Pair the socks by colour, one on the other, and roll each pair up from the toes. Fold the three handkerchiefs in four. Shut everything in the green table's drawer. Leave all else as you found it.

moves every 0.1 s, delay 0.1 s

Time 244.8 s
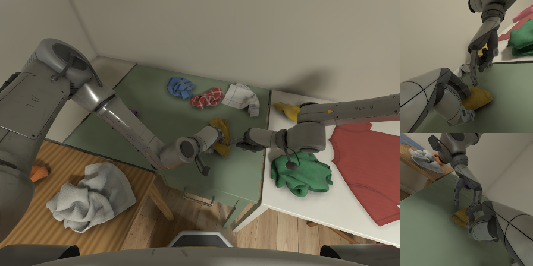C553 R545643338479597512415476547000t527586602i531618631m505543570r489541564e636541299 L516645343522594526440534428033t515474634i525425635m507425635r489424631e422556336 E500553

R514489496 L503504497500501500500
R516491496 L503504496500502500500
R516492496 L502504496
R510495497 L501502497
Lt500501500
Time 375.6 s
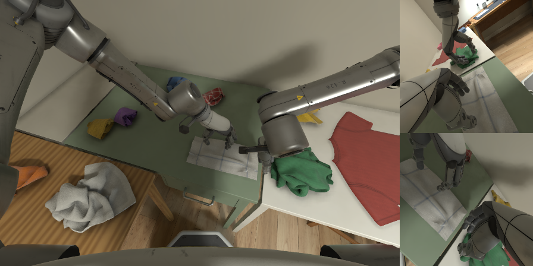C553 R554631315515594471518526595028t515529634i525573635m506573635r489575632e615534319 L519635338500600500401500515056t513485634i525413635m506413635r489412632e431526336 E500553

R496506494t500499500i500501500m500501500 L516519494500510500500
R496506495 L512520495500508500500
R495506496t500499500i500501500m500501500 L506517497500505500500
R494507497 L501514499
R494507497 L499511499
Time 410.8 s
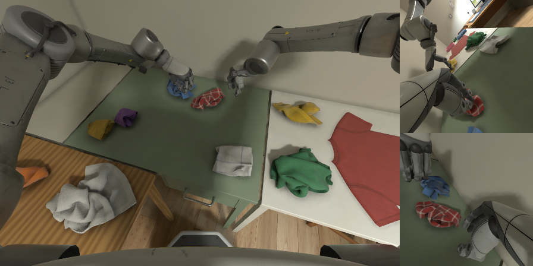C553 R538624403500600500474500597035t514525634i525576636m506577635r489578632e603534326 L483623402510598515405505531000t518454634i526444636m505446635r489445631e420538335 E500553

L495488489499504505500i499502499
L497493493499503503500t500498499e503501500
hold
hold
hold
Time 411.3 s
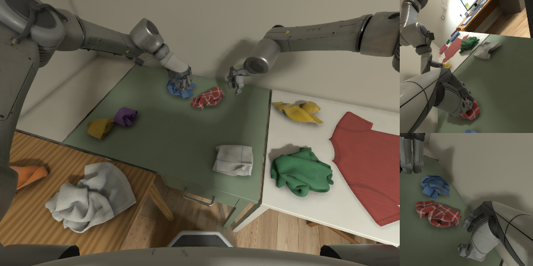C553 R538622403500600500474500597035t514525634i525576636m506577635r489578632e604533326 L481618399505599513407500536000t518454633i526444636m506446635r489445631e419533335 E500553

hold
hold
L500499497
hold
hold
L502499500499492499500
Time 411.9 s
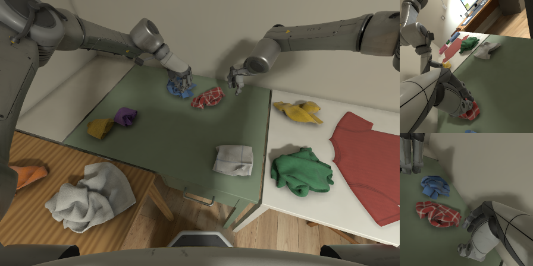C553 R538622403500600500474500597035t514525634i525576636m506577635r489578632e604533326 L481618398505599513407500536000t518454633i526444636m506446635r489445631e419533334 E500553

L504500501498485499500t500501500i500499500m500498500r500497500
L504502502498482499500t498510501i501491501m500491501r500491500
L504503502499482499500t497519501i500483501m500486501r500486500
L505503502499482499500t497518500i500483500m500484500r500484500
L505504502499483499500i499490499m500488499
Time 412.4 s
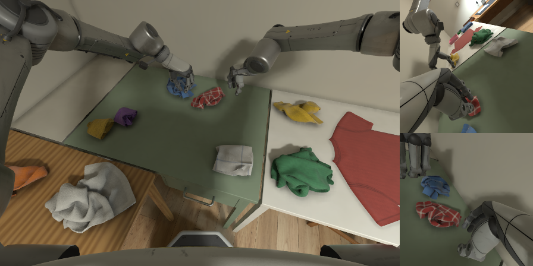C553 R538622403500600500474500597035t514525634i525576636m506577635r489578632e604533326 L483619400503599511400502510019t516468634i526431637m506435636r489433631e416531333 E500553

L504505502499483498500
L504506502499482498500t500501500
L504507502499482499500
L505508502499482499500t500499500i499501500
L505508502498482499500
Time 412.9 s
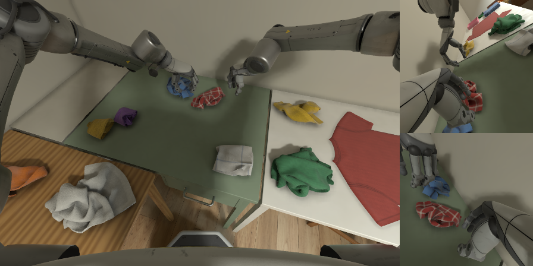C553 R538622403500600500474500597035t514525634i525576636m506577635r489578632e604533326 L486623402502600508403504477033t514474634i525425636m506425635r489425631e415531333 E500553

L505508502498483499500
L505509502499483499500
L504510501499482499500
L504510502499482499500
L505510502499483499500
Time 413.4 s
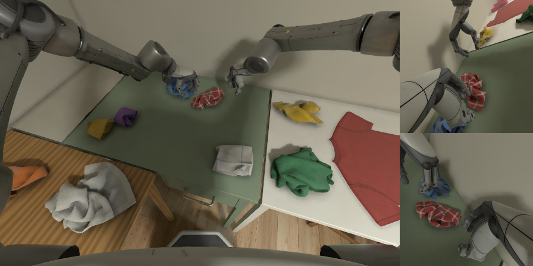C553 R538622403500600500474500597035t514525634i525576636m506577635r489578632e604533326 L488628403502600505416504446032t515474634i524426636m506425635r489425631e418530334 E500553

L505511502499483499500
L505511502499482499500
L504511502499482499500
L504511502499483499500
L505513501500485500500
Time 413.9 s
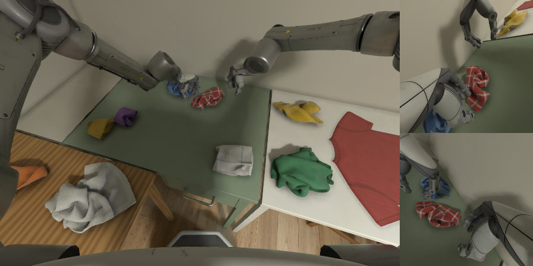C553 R538622403500600500474500597035t514525634i525576636m506577635r489578632e603533326 L491635405502600503438504422032t515474634i524426636m506425635r489425631e425531335 E500553

L505515502501486500500
L505517501501487500500
L504516501501488500500
L502513500501493500500
L500511499
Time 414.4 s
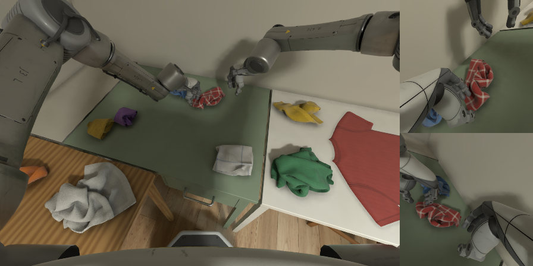C553 R538622403500600500474500597035t514525634i525576636m506577635r489578632e603533326 L493643406502600504458504409032t515474634i524426636m506425635r489425631e431536337 E500553

L499509499
L499507499501500500500
L499506498
L499504498
L500501499
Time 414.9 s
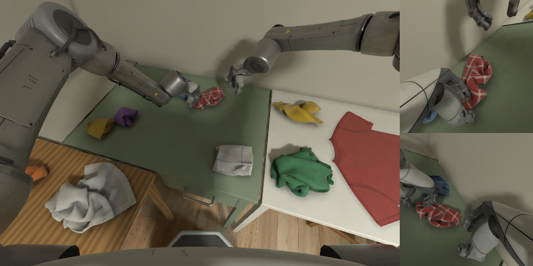C553 R538622403500600500474500597035t514525634i525576636m506577635r489578632e603533326 L493648406502600505459505409032t515474634i524426636m506425635r489425631e430541337 E500553

hold
hold
Lt500498500i500504500m500503500r500504500
Lt501496500i500505500m500504500r500505500
L500501499i500505500m500504500r500505500
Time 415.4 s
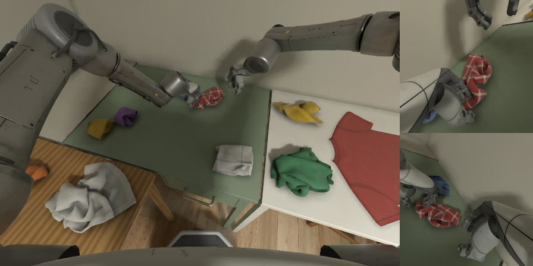C553 R538622403500600500474500597035t514525634i525576636m506577635r489578632e603533326 L493648407502600504459505409029t515473634i524429636m506428635r489428631e431541337 E500553

Lt501496500i500506500m500504500r500505500
Lt501496500i500506500m500504500r500505500
Li500506500m500504500r500505500
Lt501495500i500506500m500504500r500505500
Lt501494500i500506500m500504500r500505500
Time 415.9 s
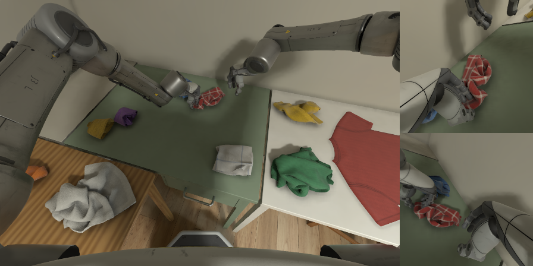C553 R538622403500600500474500597035t514525634i525576636m506577635r489578632e603533326 L493648407502600504459505409019t515471634i524438636m506434635r489436631e431540337 E500553

Lt501494500i500506499m500505500r500505500
Lt501493500i500507499m500505500r500505500
Lt501493500m500505500r500505500
Lt501492500i500505500m500505500r500506500
Lt501492499i500504499m500505500r500506500
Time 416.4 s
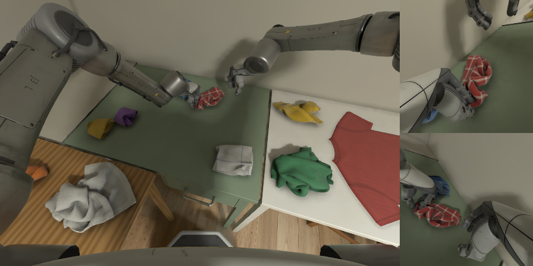C553 R538622403500600500474500597035t514525634i525576636m506577635r489578632e603533326 L493648407502600504459505409005t516465635i525447635m506442635r489445632e431540338 E500553

Lt502491499m500505500
Lt501491499i500501500m500505500
Lm500504500
Lt502491499
Lt502490499
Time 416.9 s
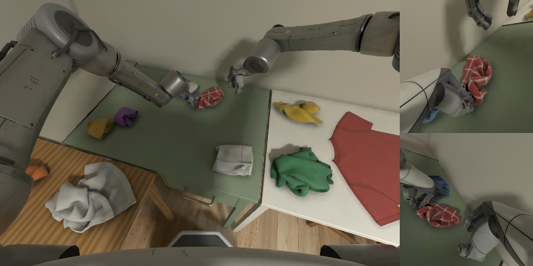C553 R538622403500600500474500597035t514525634i525576636m506577635r489578632e603533327 L493648407502600504459505409000t516461636i525447635m507447636r489449632e431540338 E500553

Lt501491498
Lt503478492i497510496m499506497
Lt505464484i495518492m499511494
Lt506455476i493523488m499514492
Lt506455476
L499502499t506455476m499512493
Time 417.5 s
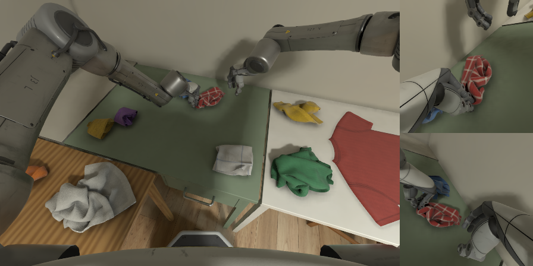C553 R538622403500600500474500597035t514525634i525576636m506577635r489578632e603533326 L493648407502600504459505409000t517459636i525447635m506449636r489449632e431540337 E500553

Lt506456477
Lt506457477
Lt506457477
L499502498t506458477
Lt506458477
Lt506458477
L498502498t506458477
L498502497t506458477
Lt506458477
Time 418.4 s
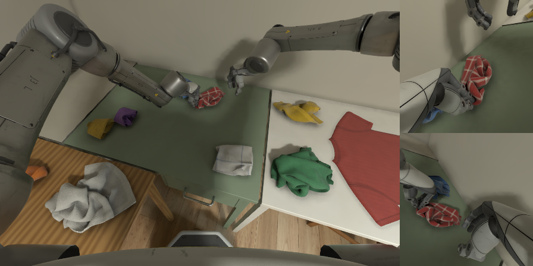C553 R538622403500600500474500597035t514525634i525576636m506577635r489578632e603533326 L493648407502600505459505409000t517457635i526447636m505449635r489449632e430541337 E500553

Lt506458477
Lt506458477
Lt506458477
Lt506459477
Lt506459478
Lt506459478
Lt506459478
Lt506459478
L499500498t506459478
L499496498t506459478
L499491498t506459478
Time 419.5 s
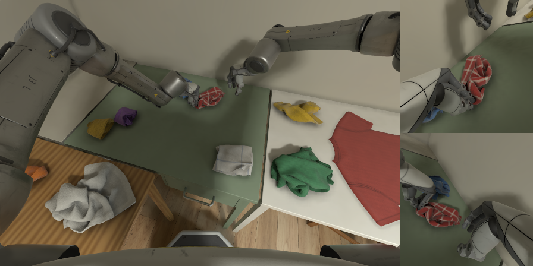C553 R538622403500600500474500597035t514525634i525576636m506577635r489578632e603533326 L493647406502600505459505409000t517456635i526446636m505449635r489449632e430540337 E500553

L498487498t506459478
L497484497499502500500t506459478
L496484495498506501500t506459478
L493482494497508501500t506459478
L490481492497509501500t506459478
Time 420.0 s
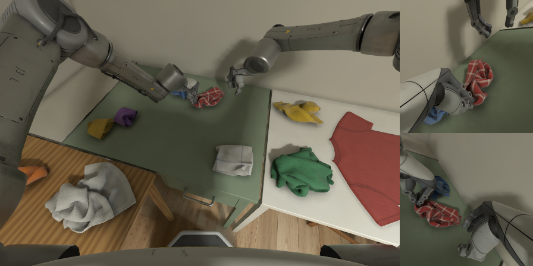C553 R538622403500600500474500597035t514525634i525576636m506577635r489578632e603533326 L491640404501600502453502412000t517456635i526446636m505449635r489449632e428532336 E500553

L491484492498507501500t506459478
L495492495499504501500t506459478
Lt506459478
L500500499499500500500t506459478
Lt506459478
